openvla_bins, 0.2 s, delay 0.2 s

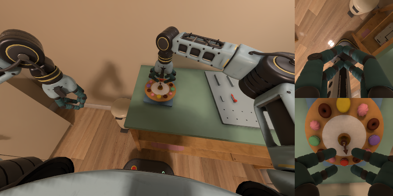R 79 -95 545, 2 53 85, -98 -16 13, 24, tips 19 -20 109, 19 20 110, -19 20 109, -19 -20 109. L -284 21 403, 1 60 80, 83 -45 33, 0, tips 18 4 131, 19 -8 131, -19 -7 131, -19 7 130. Base. Camera 455, 0 -60 -80

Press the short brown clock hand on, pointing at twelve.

128 128 129 128 128 128 54 128 128 128 128 128 128 128 128 128 128 128 128 128 128 128 128 128 128 0 128 128 128 128 128 128 128 128 128 128 128 128 128 128 128
